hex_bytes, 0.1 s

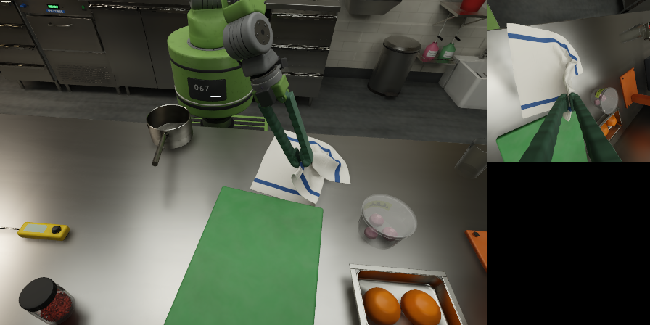R 157 495 508, 45 87 -17, 83 -49 -28, 2. Camera 611, 1 71 70, 100 -2 0

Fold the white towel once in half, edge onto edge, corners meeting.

7FD82C7DF80B7FC81CFFF
